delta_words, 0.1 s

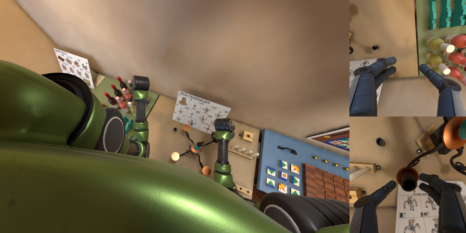R 306 813 208, -10 100 1, -97 -10 22, 48, tips 0 -33 145, 12 32 147, -12 32 147. L -223 689 432, 3 100 -2, -82 4 57, 48, tips 0 33 146, 12 -32 146, -12 -32 147. Base. Camera 1828, 0 91 42, 100 0 0

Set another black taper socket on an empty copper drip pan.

R right 8 up 36 near 3 open 1t500499500i500500500m500500500 L right 28 down 33 near 13 cw 4t500500500i500500500m500500500 B500500500
